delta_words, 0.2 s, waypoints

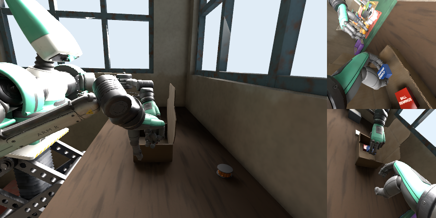R -48 225 409, 6 99 16, 42 -17 89, 40, tips 15 19 124, 23 74 125, 6 75 125, -10 40 66, -21 39 60. L -45 278 628, 24 97 2, -5 0 100, 35, tips 15 -19 124, 24 -69 125, 6 -69 125, -10 -43 56, -22 -42 51. Base. Camera 360, 0 25 97, 100 -2 0

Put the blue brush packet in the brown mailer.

R away 1 open 1t500500500i500500500m499500499r500500500l500500500 L down 37 tipaway 0 close 15t501485497i499506499m500508497r500500500l501501501 B500500500
